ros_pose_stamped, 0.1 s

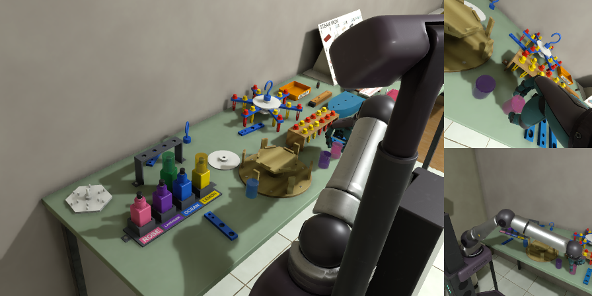R 332 -594 42, 0 0 -100, 100 -1 0, 35, tips 15 19 124, 24 70 125, 7 70 125, -10 40 66, -21 39 60. Base. Camera -188 667 880, 53 -63 -56, -74 -67 5
pose: {position: {x: 0.3323, y: -0.5938, z: 0.0424}, orientation: {x: -0.710, y: -0.704, z: -0.002, w: 0.001}}
gripper: {position: 0.0353}
thumb: {thumb_x: 0.0148, thumb_y: 0.0193, thumb_z: 0.1243}
index: {index_x: 0.0240, index_y: 0.0696, index_z: 0.1254}
middle: {middle_x: 0.0067, middle_y: 0.0696, middle_z: 0.1253}
ring: {ring_x: -0.0097, ring_y: 0.0402, ring_z: 0.0659}
little: {little_x: -0.0210, little_y: 0.0388, little_z: 0.0599}
base: {forward: 0.0000, left: 0.0000, turn_left: 0.000}

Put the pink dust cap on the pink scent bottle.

pose: {position: {x: 0.3323, y: -0.5939, z: 0.0422}, orientation: {x: -0.710, y: -0.704, z: -0.002, w: 0.001}}
gripper: {position: 0.0165}
thumb: {thumb_x: 0.0188, thumb_y: 0.0573, thumb_z: 0.1113}
index: {index_x: 0.0220, index_y: 0.0516, index_z: 0.1194}
middle: {middle_x: 0.0057, middle_y: 0.0546, middle_z: 0.1183}
ring: {ring_x: -0.0097, ring_y: 0.0402, ring_z: 0.0629}
little: {little_x: -0.0210, little_y: 0.0388, little_z: 0.0569}
